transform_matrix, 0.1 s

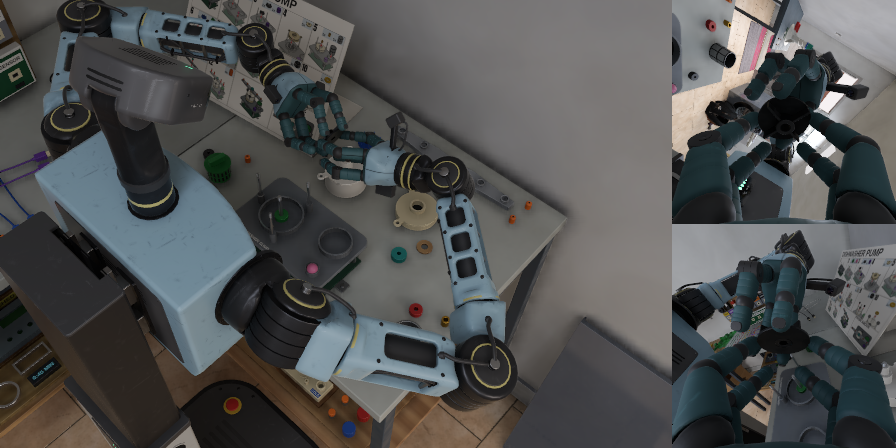R 392 -11 294, -21 95 -21, 89 11 -43, 48, tips 19 -32 131, 19 32 131, -19 20 129, -19 -20 129. L 382 2 321, -20 -96 -19, 44 -27 86, 47, tips 19 32 131, 19 -31 131, -19 -22 130, -19 22 130. Base. Camera -216 -598 1230, 43 41 -81, 69 -72 0
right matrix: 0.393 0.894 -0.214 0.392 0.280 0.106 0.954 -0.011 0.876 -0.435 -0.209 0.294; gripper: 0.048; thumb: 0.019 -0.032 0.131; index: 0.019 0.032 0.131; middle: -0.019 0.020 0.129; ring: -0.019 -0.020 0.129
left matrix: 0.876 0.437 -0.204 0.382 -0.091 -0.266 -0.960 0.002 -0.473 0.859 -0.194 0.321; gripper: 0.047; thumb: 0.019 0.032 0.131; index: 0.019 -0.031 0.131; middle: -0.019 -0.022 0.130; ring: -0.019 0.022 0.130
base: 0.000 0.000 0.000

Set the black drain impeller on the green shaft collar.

right matrix: 0.393 0.894 -0.214 0.392 0.280 0.106 0.954 -0.012 0.876 -0.435 -0.209 0.294; gripper: 0.053; thumb: 0.019 -0.035 0.131; index: 0.019 0.035 0.131; middle: -0.019 0.024 0.129; ring: -0.019 -0.024 0.129
left matrix: 0.876 0.437 -0.204 0.383 -0.090 -0.266 -0.960 0.003 -0.473 0.859 -0.194 0.321; gripper: 0.032; thumb: 0.019 0.027 0.130; index: 0.019 -0.022 0.130
